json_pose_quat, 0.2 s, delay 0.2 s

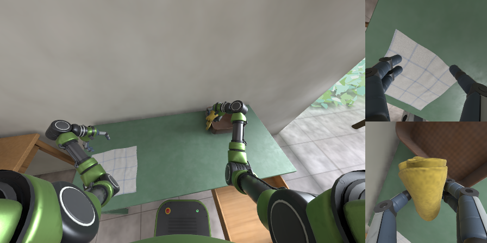R 683 -208 958, 26 22 -94, -57 -75 -33, 27, tips 0 -22 145, 12 22 147, -12 22 147. L 474 522 941, 0 0 -100, 71 -71 0, 89, tips 0 54 145, 12 -53 146, -12 -53 146. Base. Head 0 52. Camera 109 1 1636, 61 0 -79, 0 -100 0
{"right": {"position": [0.683, -0.208, 0.958], "rotation": [0.148, -0.932, 0.318, -0.091], "gripper": 0.027, "thumb": [0.000, -0.022, 0.145], "index": [0.012, 0.022, 0.147], "middle": [-0.012, 0.022, 0.147]}, "left": {"position": [0.474, 0.522, 0.941], "rotation": [0.000, -0.924, -0.382, 0.001], "gripper": 0.089, "thumb": [0.000, 0.054, 0.145], "index": [0.012, -0.053, 0.146], "middle": [-0.012, -0.053, 0.146]}, "base": [0.000, 0.000, 0.000], "head": [0.001, 0.906]}

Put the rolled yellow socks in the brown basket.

{"right": {"position": [0.747, -0.302, 0.948], "rotation": [0.167, -0.900, 0.386, -0.114], "gripper": 0.026, "index": [0.012, 0.021, 0.146], "middle": [-0.012, 0.021, 0.146]}, "left": {"position": [0.476, 0.511, 0.940], "rotation": [0.000, -0.928, -0.374, 0.001]}}
